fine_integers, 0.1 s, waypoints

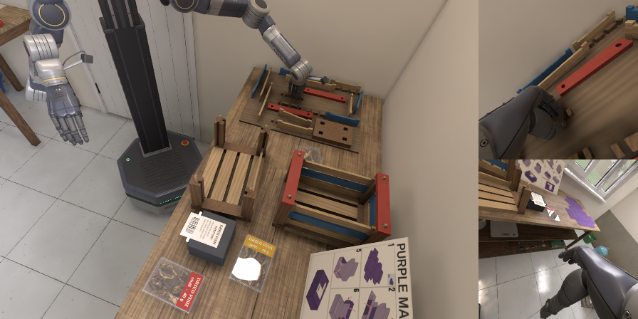R 357 -234 194, 0 0 -100, 100 0 0, 96, tips 15 -12 123, 21 106 124, 4 106 125, -13 107 122, -28 104 102. L 313 662 25, 0 0 -100, 72 -69 0, 8, tips 14 -36 124, 20 -59 125, 3 -59 126, -12 -58 122, -28 -54 109. Base. Camera 1102 -84 826, -54 31 -78, 43 90 6
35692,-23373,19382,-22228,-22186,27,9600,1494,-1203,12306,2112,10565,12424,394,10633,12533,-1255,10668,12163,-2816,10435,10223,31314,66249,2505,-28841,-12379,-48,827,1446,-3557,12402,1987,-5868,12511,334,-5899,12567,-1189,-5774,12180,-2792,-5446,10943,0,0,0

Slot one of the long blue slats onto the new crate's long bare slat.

35702,-23482,19356,-22229,-22179,1,9600,1492,-1201,12307,2112,10562,12425,393,10631,12533,-1256,10666,12164,-2816,10434,10224,32466,65015,2507,-28928,-12222,24,0,1780,-6280,11156,1986,-4334,11925,410,-4962,12161,-1217,-5284,12017,-2785,-5441,10944,-2,4,-1
